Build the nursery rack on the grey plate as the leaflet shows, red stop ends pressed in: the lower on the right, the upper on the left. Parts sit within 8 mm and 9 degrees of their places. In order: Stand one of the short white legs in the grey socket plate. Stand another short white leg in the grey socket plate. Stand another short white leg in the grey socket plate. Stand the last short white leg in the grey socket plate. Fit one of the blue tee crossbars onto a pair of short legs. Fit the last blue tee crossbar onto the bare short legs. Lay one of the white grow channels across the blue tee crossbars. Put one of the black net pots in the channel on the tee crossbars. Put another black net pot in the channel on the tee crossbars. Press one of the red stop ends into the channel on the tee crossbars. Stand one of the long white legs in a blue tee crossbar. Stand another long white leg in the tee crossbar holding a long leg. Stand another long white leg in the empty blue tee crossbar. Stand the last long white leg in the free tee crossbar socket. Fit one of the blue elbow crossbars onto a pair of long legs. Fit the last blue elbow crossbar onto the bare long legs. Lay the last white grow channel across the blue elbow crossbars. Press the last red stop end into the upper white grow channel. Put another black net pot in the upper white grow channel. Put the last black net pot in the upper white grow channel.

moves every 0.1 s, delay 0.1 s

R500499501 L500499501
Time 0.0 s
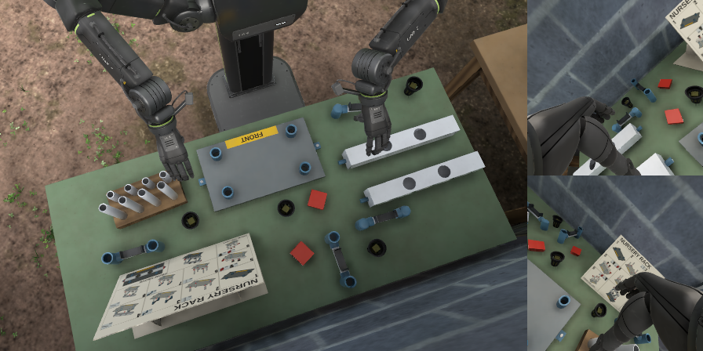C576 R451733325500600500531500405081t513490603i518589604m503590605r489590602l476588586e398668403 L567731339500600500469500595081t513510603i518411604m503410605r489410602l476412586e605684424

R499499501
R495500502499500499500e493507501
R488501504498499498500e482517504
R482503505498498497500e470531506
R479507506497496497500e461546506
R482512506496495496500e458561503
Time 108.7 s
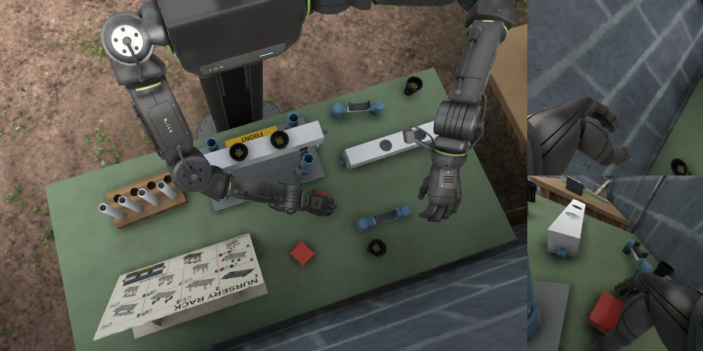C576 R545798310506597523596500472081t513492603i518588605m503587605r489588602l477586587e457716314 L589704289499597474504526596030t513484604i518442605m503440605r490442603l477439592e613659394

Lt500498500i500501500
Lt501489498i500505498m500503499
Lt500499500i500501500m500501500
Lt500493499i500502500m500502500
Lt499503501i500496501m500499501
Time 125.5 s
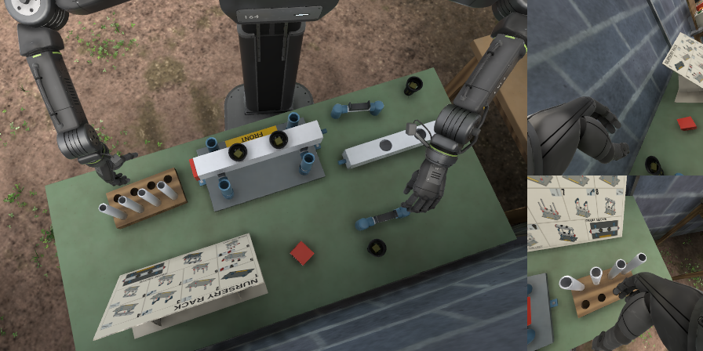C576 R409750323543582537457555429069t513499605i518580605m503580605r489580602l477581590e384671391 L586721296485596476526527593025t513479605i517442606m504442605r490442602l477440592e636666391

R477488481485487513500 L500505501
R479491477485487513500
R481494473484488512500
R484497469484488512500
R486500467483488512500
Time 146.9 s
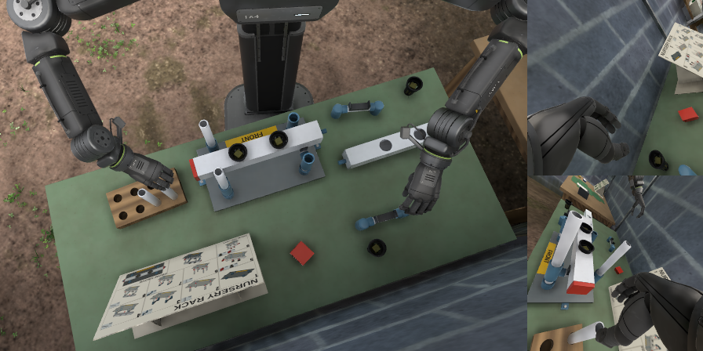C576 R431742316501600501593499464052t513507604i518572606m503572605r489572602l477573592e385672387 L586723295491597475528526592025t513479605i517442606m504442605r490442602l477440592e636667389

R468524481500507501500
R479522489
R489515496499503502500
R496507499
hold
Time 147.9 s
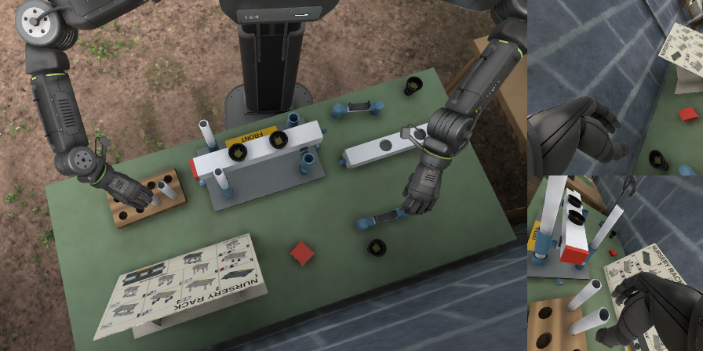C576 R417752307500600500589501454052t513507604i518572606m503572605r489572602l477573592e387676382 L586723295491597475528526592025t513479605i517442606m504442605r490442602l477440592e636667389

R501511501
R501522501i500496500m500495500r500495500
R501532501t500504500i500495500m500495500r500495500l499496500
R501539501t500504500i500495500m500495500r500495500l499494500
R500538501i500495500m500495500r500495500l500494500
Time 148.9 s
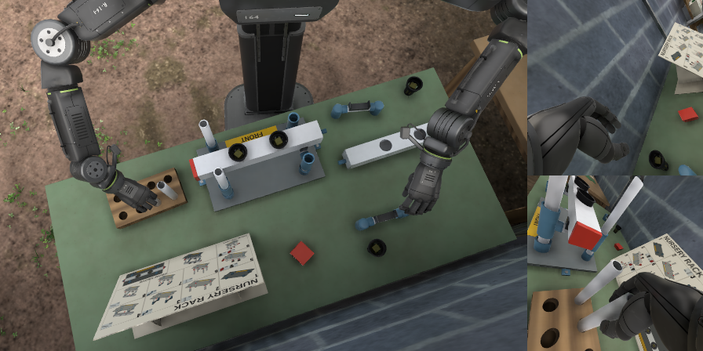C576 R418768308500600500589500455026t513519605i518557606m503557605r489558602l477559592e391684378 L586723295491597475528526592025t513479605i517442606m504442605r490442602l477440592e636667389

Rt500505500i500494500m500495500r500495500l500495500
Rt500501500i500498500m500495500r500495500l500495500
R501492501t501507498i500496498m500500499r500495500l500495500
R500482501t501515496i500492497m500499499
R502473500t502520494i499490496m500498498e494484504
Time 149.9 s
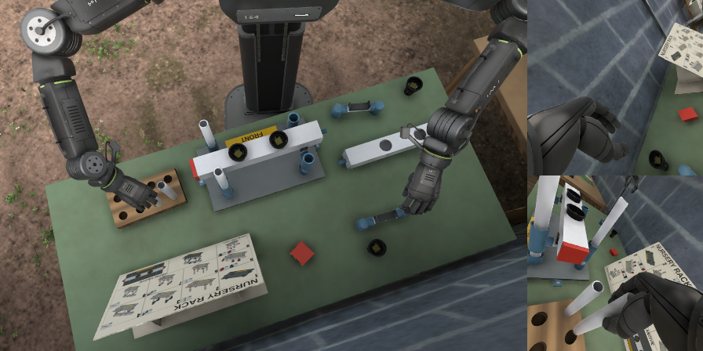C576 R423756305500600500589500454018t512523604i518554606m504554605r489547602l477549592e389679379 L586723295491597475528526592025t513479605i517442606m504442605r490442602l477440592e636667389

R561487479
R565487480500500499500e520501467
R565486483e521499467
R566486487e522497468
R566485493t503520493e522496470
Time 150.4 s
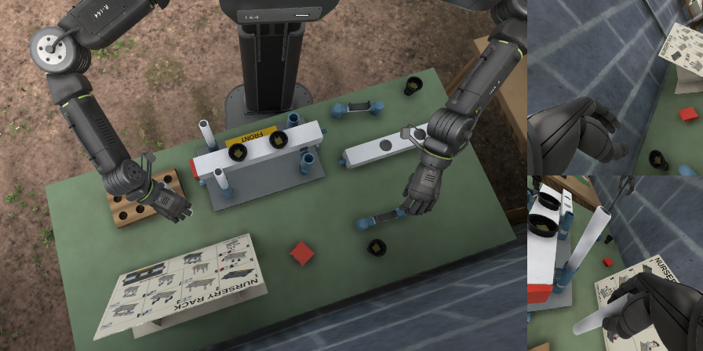C576 R449750297500600500589500454017t512523604i519553606m504554605r489547602l477549592e395679368 L586723295491597475528526592025t513479605i517442606m504442605r490442602l477440592e636667389

R566483499
R566482508
R564481515
R562481522
R560480526
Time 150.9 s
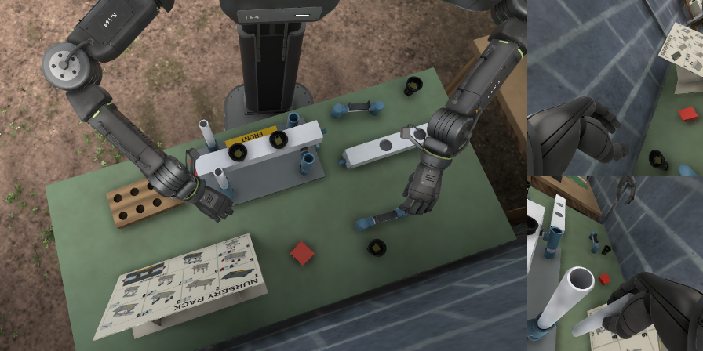C576 R476744298500600500589500455017t512524604i519552606m503554606r489547602l477549592e404676357 L587723295491597475528526592025t513479605i517442606m504442605r490442602l477440592e636667389

R559481531e521492480
R559481533
R557482536t504519494m500492497
R557483537
R555483539
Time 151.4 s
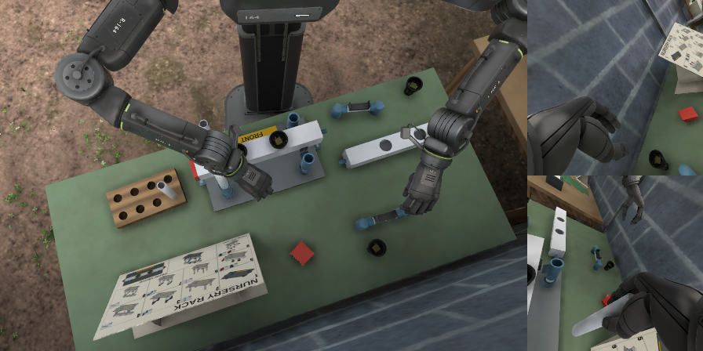C576 R501736310500600500589500455017t513524604i519552606m503554606r489547602l477549592e412674349 L587723295491597475528526592025t513479605i517442606m504442605r490442602l477440592e636667389

R555483540
R554484541
R553485542e543502480
R548487540
R543489535
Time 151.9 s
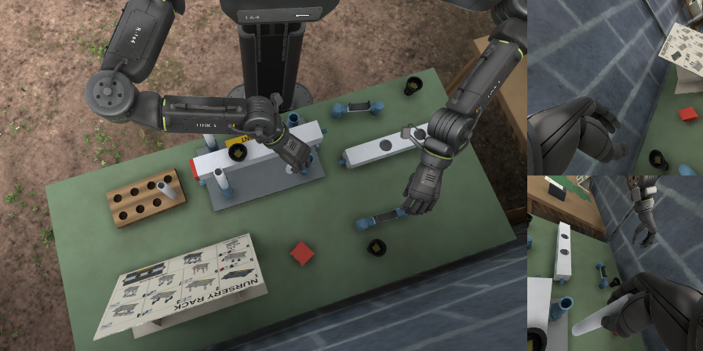C576 R524730327500600500589500454017t514523604i519552606m503553606r489547602l477549592e427676340 L587723295491597475528526592025t513479605i517442606m504442605r490442602l477440592e636667389

R532496527t501519494
R521504519
R510507511
hold
hold
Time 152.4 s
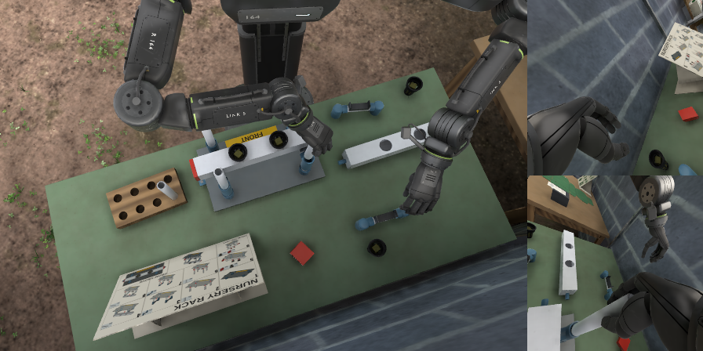C576 R536730335500600500589500454017t514523604i519552606m503553606r489547602l477549592e440678336 L587723295491597475528526592025t513479605i517442606m504442605r490442602l477440592e636667389

hold
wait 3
R498500501
Rt500519493m501492496
hold
hold
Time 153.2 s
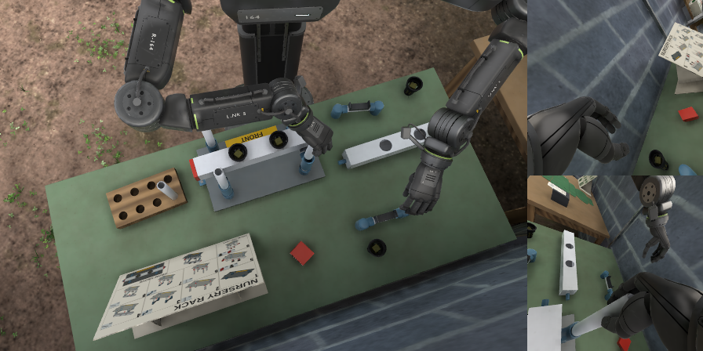C576 R536730336500600500589500454017t514523604i519552606m503553605r489547602l477549592e440679336 L587723295491596475528526592025t513479605i517442606m504442605r490442602l477440592e636667389

hold
R498502501499500498500
R498504502498500497500
R498508502
R498510501499500498500
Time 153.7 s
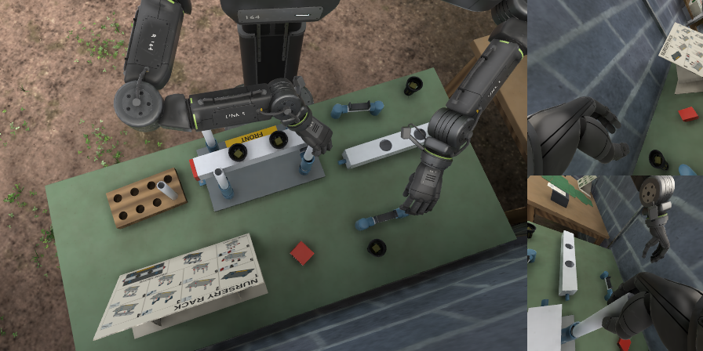C576 R536731336502600499589498454017t513523604i519552606m503554605r489547602l477549592e439680337 L587724295491596475528526592025t513479605i517442606m504442605r490442602l477440592e636667389

R498512501
R499512501
R499508501
hold
hold
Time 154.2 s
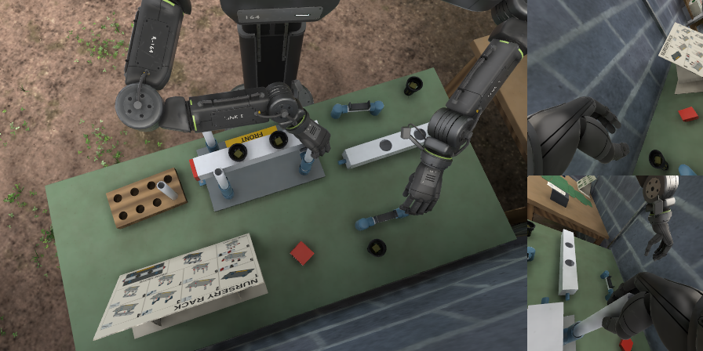C576 R536736336504600499589496454017t513523604i519552606m503554605r489547602l477549592e438683338 L587723295491597475528526592025t513479605i517442606m504442605r490442602l477440592e636667389

hold
hold
R499504501
R499510501
R499514501
R499514501
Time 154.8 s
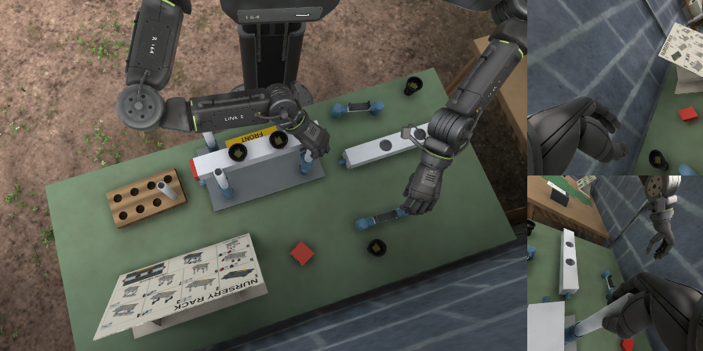C576 R536737336504600499589496454017t513523604i519552606m503554605r489547602l477549592e439684338 L587723295491596475528526592025t513479605i517442606m504442605r490442602l477440592e636667389

R499510501
hold
hold
hold
Rt501514496i498490496m501494497
R499497501t500505499i499497499m500498499
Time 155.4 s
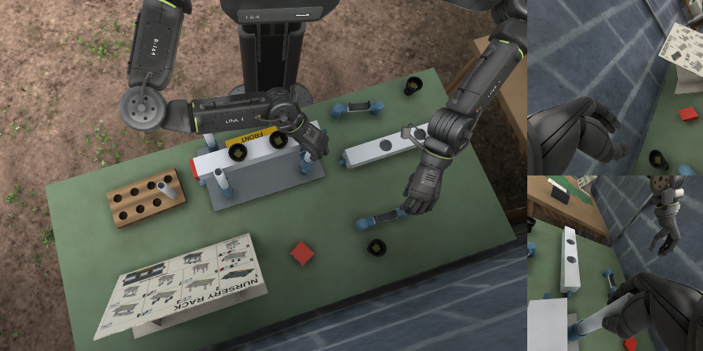C576 R536741336504600498589496454017t513523604i519552606m503554605r489547602l477549592e439687339 L587723295491596475528526592025t513479605i517442606m504442605r490442602l477440592e636667389

R499489501t500499500i500501500m500501500r500501500l500501500
R499479501t500499500i501501500m500501500r500502500l500502500e500483495
R499465501t500499500i501502500m500502500r500503500l500503500
R497456501t500498500i500502500m500502500r500503500l500503500
R491454500t500495500i500507500m500506500r500507500l500507500
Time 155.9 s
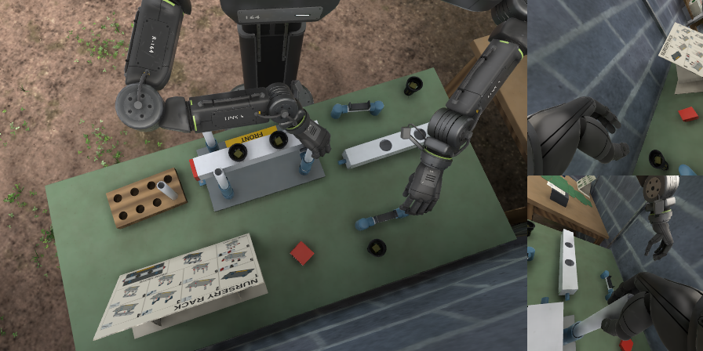C576 R536734336504600498589496454022t512521604i519555606m503556605r489549602l477551592e439683338 L587724295491597475528526592025t513479605i517442606m504442605r490442602l477440592e636667389

R482459498t500490500i499512500m500510500r500515500l500516500
R466467494500500501500t500486500i499516500m500514500r500519500l499519501
R451475490t500490500l500515500 L498499501500500499500
R440482488r500509500
R434488487i500501499l501503499e440483532
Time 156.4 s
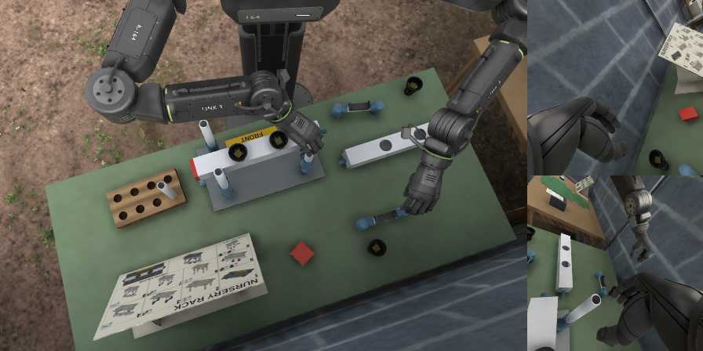C576 R524719333503600498589496454051t512508604i518571606m503570605r489569602l476572592e429672339 L587724295492597475529526592025t513479605i517442606m504442605r490442602l477440592e636667389

R432492486501500501500
R432495485
R432498484
R432500483
R431502483
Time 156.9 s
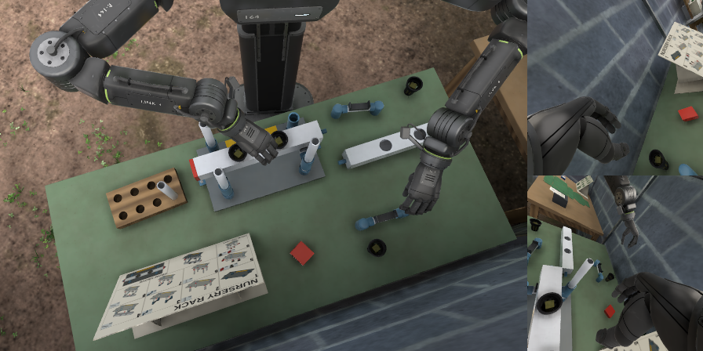C576 R496716327502600499589497454052t512507604i518571605m503571605r489571602l477574592e404667355 L587723295492597475529526592025t513479605i517442606m504442605r490442602l477440592e636667389

R432504483500500501500
R433507484
R433511484
R434516486500500502500
R436522487
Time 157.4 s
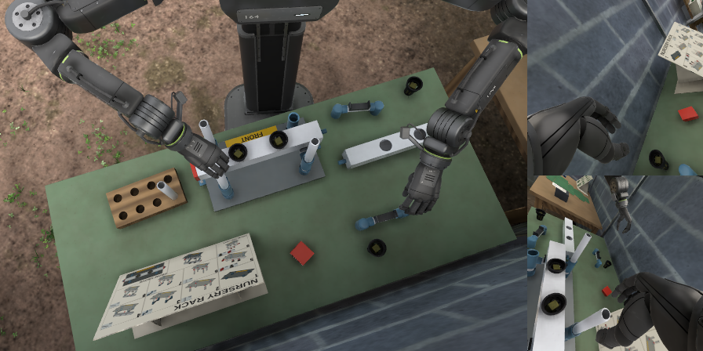C576 R468719319502600499589498454052t512507604i518571605m503571605r489571602l477574592e390667374 L586723295492597475529526592025t513479605i517442606m504442605r490442602l477440592e636667389

R439528489
R441534491
R444540492500500501500
R448544494
R454546495500500502500e500505500
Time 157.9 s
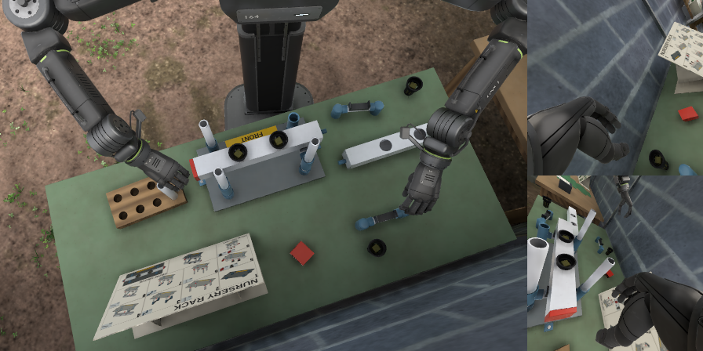C576 R443732315501600500589499455052t512507604i518571605m503571605r489571602l477574592e385669385 L586723295492597475529526592025t513479605i517442606m504442605r490442602l477440592e636667389

R461546496
R473540498
R484532500
R493520500
hold
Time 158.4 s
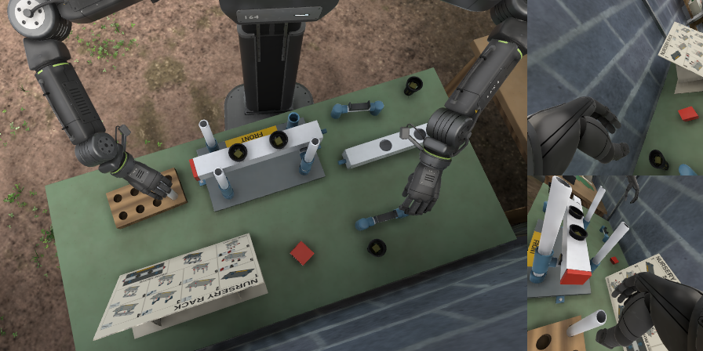C576 R430749313500600500589500454052t512507604i518571605m503571605r489571602l477574592e386672384 L586723295492597475529526592025t513479605i517442606m504442605r490442602l477440592e636667389

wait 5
R501499501
hold
hold
hold
R502504501t500504500i500496500m500497500r500497500l500497500 Lt500502500i500498500m500498500r500498500l500498500
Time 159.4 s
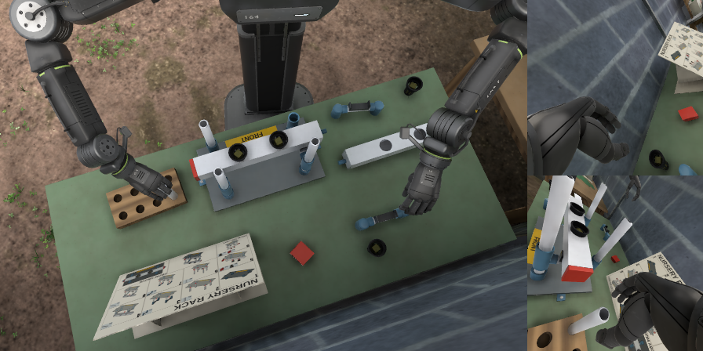C576 R430751313500600500589500455052t512507604i518571605m503571605r489571602l477574592e386673383 L586723295492597475529526592025t513479605i517442606m504442605r490442602l477440592e636667389

R503512500501501500500t500506500i500494500m500495500r500495500l500495500 Lt500508500i500492500m500492500r500492500l500493500
R503523500t500506500l500495500 Lt500512500i500489500m500489501r500488500l500489500
R501533500t500505500i500495500m500495500r500495500l500495500 Lm500491500
R501539501t500504500i500495500m500495500r500495500l500495500 Lr500495500
R500540501t500504500m500495500r500494500l500495500
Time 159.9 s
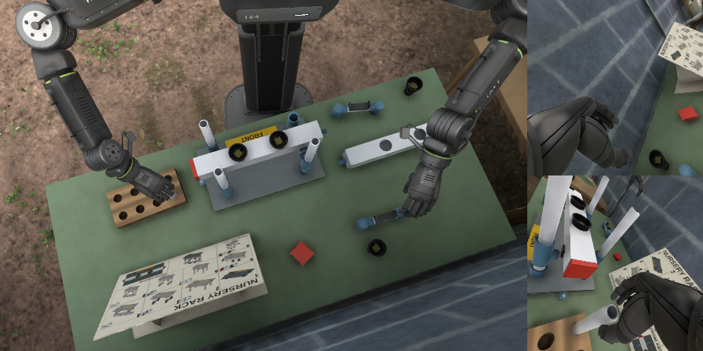C576 R431759313500600501589501454039t513513604i518564605m503565605r489566602l477567592e388675381 L586723295492597475529526592046t513490605i517432606m504432605r490431602l477429592e636667389

R500529501t500504500i500496500m500495500r500494500l499495500 Lm500499500
Rt500504500i500496500m500495500r500494500l499495500
Rt500504500m500495500r500494500l500495500
Rt500504500i500496500m500495500r500494500l500495500
Rt500504500i500496500m500495500r500494500l500495500
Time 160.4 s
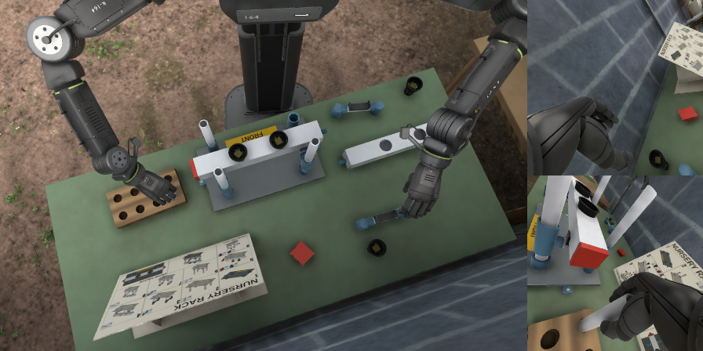C576 R431768313500600501589501454027t513519604i518558605m503558605r489556603l477559592e390681378 L586723295492597475529526592048t513491605i517431606m504430605r490430602l477429592e636667389

Rt500504500m500495500r500494500l500495500
R500499501t500504500i500496500m500495500r500497500l500495500
R500492501t500499500i500496500m500499500 L501506501500498500500
R500483501t500501499i499500500m500499499r500499500 L503515501501496500500
R501468501500497500500t501510497i499498499m500497498r500498500l500498500 L504529500503492500500
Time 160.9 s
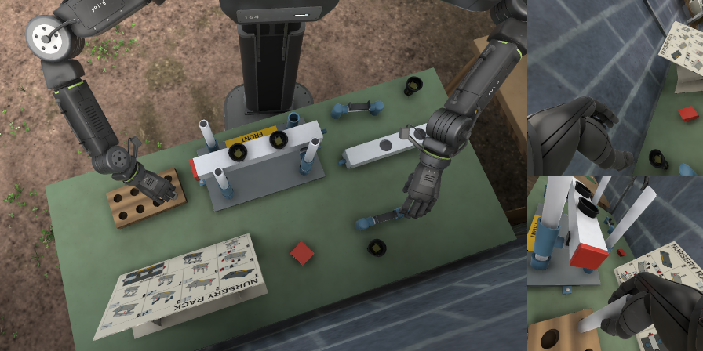C576 R431767313500600501589501454021t513520605i518554605m503553606r489551603l477552592e390680378 L587724295492597475528526593048t513491605i517431606m504430605r490430602l477429592e636667389

R502454502500493500500t502519495i499495498m501495498 L505542500505489500500
R506443503500488500500t501519495i500492498m501494498e493477507 L505553499507486500500
R510437504500484500500t501518495i500490497m501493498e494478507 L507559499507484500500
R516436506500482500500t501518494i500489497m500492497 L508563499508483500500
R521436508501481500500 L511564500508482500500
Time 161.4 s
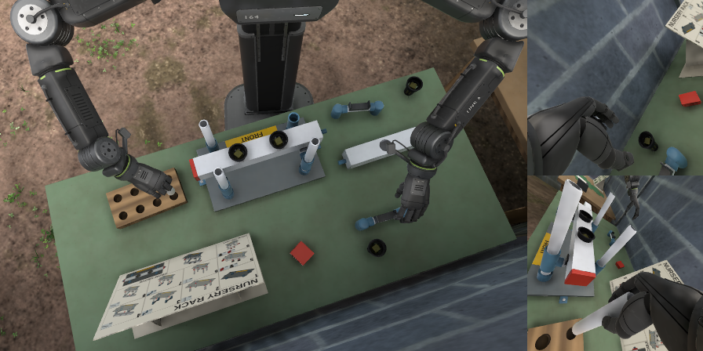C576 R433747314499600500594501466018t513524604i518555605m503554606r489549603l477551592e387673382 L589744295496598483511518598048t513491605i517431606m504430605r490430602l477429592e633674384

R527438511501481500500 L511564500508481500500e481529478
R531440513501481499500 L511564500508481500500e479530478
R537445517501482499500 L509561500508481499500e476530477
R542452521501483499500 L508558500508482499500e474531479
R547461526501483500500 L505549500506485499500e476527482
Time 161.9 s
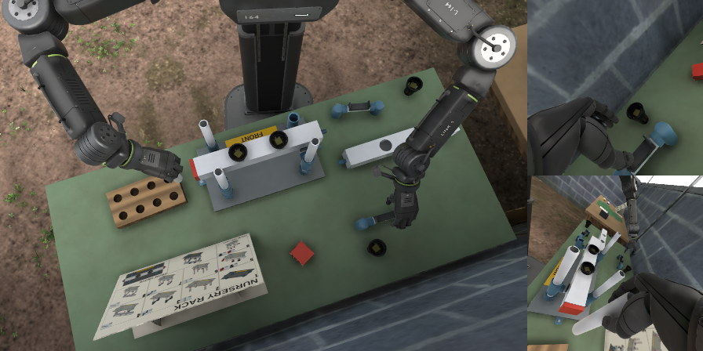C576 R445722318499600500600501492017t513524604i518555605m503554606r489549603l477551592e387667382 L593771294499600494484505599048t513491605i517431606m504430605r490430602l477429592e625686375

R551470531501484500500 L504538500505489500500
R554481534501484500500 L502524501503493500500
R554490536500485499500 L501512501
R555497538500486499500e512498476
R555501540500486499500
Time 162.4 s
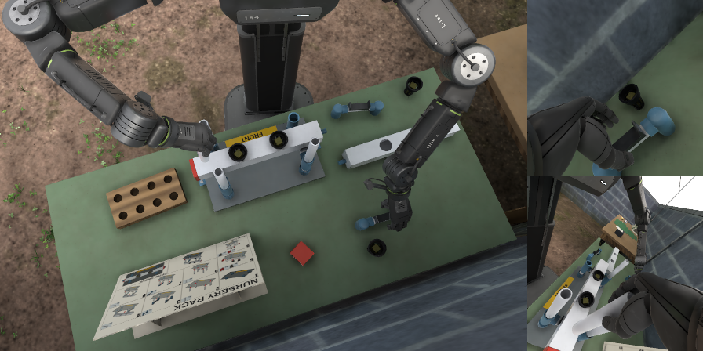C576 R466713330499600500599501515017t513524604i518555605m503554606r489549603l477551592e389665375 L595784294499600500472500596048t513491605i517431606m504430605r490430602l477429592e618694370

R556503541501486499500
R556505541501487499500
R556506541501487499500
R556506541500488499500e535503459
R557507541500488499500e543502456
